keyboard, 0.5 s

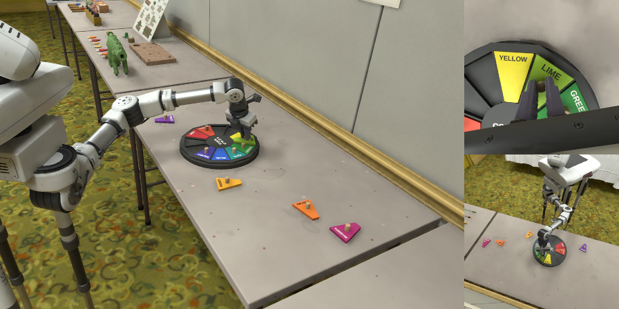R 79 662 1206, 24 93 29, 76 1 -65, 12. Base. Camera 715, 2 53 85, 100 -4 0

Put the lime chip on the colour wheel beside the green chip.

> f8 s1 x12
